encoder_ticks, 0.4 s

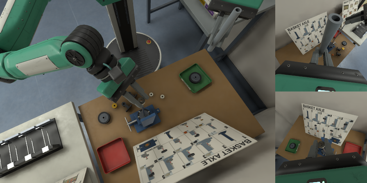R joints 77 41 -62 111 -115 74 31, 654 -106 394, 58 40 -71, 58 -82 1, 21. L joints 78 55 -57 123 -104 67 25, 578 151 437, 56 -52 -64, -68 -73 0, 15. Torso joints 625. Base. Camera 757 -125 812, -30 4 -95, 34 94 -7
2930,2512,1346,3310,734,2887,2397,21,2939,2671,1396,3452,868,2811,2333,15,625,0,0,2048

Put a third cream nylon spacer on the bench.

2921,2615,1402,3302,853,2871,2254,10,2939,2671,1396,3452,868,2811,2332,7,625,0,0,2048
